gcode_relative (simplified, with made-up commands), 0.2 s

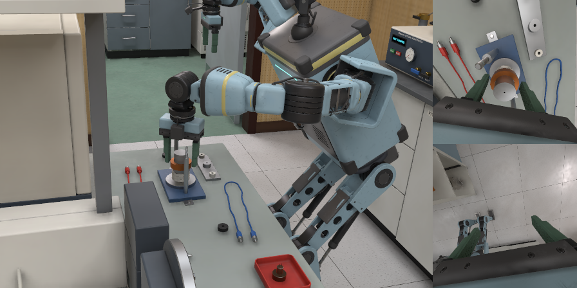R 305 -421 215, 0 0 -100, 0 -100 0, 110. L 585 260 81, 1 0 -100, -83 55 0, 66. Base. Camera 901 1500 716, -29 -86 -42, -95 30 4

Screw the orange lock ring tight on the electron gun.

T2 G91 G1 X0.0 Y0.2 Z-0.1 A0.0 B0.0 C22.4 S49.5
